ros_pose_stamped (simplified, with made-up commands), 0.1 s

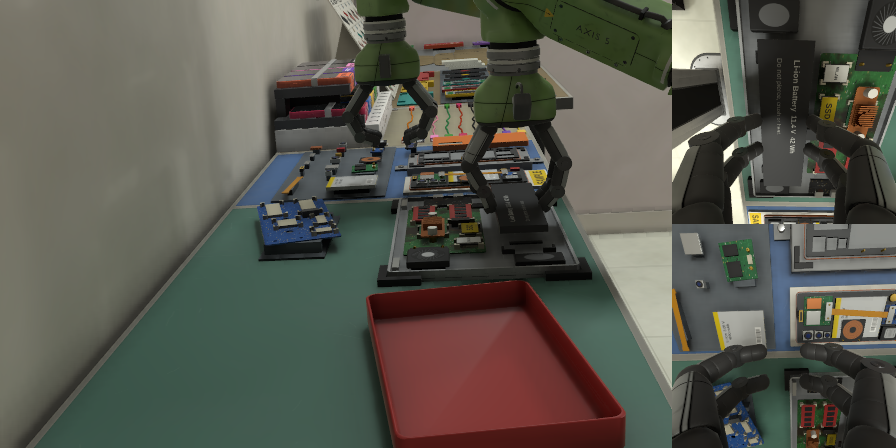R 483 -162 75, 0 -1 -100, -100 2 0, 32, tips 18 -24 131, 18 24 131, -18 24 131, -18 -24 131. L 328 59 47, 0 -1 -100, 100 -1 0, 46, tips 18 31 146, 18 -31 146, -18 -31 146, -18 31 146. Base. Camera 419 1044 324, 12 -95 -29, -99 -10 -8
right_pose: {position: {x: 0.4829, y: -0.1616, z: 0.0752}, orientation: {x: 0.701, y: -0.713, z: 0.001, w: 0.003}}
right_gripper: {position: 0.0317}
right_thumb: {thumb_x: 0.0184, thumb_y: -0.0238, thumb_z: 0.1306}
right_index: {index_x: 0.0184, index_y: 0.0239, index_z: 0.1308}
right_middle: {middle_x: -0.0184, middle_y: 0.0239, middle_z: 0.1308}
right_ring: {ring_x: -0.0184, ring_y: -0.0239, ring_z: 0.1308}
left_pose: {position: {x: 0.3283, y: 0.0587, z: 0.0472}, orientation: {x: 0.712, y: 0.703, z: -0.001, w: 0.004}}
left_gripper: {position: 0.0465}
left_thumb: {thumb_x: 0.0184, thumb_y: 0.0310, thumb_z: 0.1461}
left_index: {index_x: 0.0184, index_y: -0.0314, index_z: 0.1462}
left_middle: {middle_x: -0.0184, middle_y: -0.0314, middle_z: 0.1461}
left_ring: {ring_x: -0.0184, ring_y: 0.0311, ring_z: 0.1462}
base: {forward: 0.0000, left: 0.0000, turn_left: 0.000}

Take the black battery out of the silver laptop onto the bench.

right_gripper: {position: 0.0321}
right_thumb: {thumb_x: 0.0184, thumb_y: -0.0240, thumb_z: 0.1307}
right_index: {index_x: 0.0184, index_y: 0.0241, index_z: 0.1310}
right_middle: {middle_x: -0.0184, middle_y: 0.0241, middle_z: 0.1310}
right_ring: {ring_x: -0.0184, ring_y: -0.0241, ring_z: 0.1310}
left_pose: {position: {x: 0.3548, y: 0.0884, z: 0.0586}, orientation: {x: 0.711, y: 0.703, z: 0.000, w: 0.002}}
left_gripper: {position: 0.0317}
left_thumb: {thumb_x: 0.0184, thumb_y: 0.0172, thumb_z: 0.1424}
left_index: {index_x: 0.0184, index_y: -0.0110, index_z: 0.1405}
left_middle: {middle_x: -0.0184, middle_y: -0.0110, middle_z: 0.1405}
left_ring: {ring_x: -0.0184, ring_y: 0.0111, ring_z: 0.1405}
base: {forward: 0.0001, left: -0.0001, turn_left: 0.000}
